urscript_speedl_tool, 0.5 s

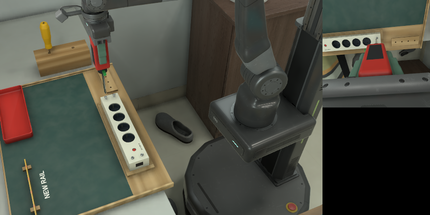R -173 676 887, -1 100 0, -38 0 93, 42. Camera 910, 0 71 71, 100 0 0

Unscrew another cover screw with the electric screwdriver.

speedl(in_tool([-0.002, -0.207, -0.019, 0.00, 0.00, 0.00]), a=5)
rq_move(182)
